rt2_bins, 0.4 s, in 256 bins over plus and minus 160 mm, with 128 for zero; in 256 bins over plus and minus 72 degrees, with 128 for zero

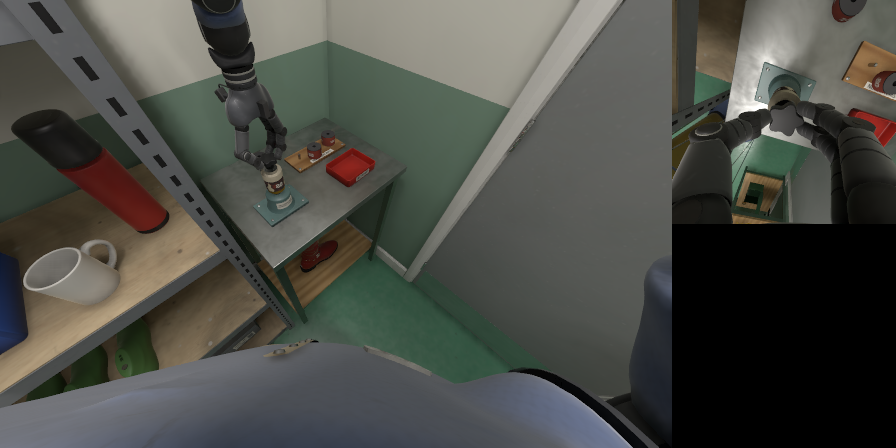R 581 256 1019, 0 0 -100, 92 -39 0, 32, tips 0 -28 176, 15 25 178, -15 28 178. Base. Camera 127 10 1397, 57 8 -82, 13 -99 0

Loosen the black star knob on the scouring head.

0 129 128 128 128 128 122 189 128 111 133 128 142 131 128 143 131 128 128 128
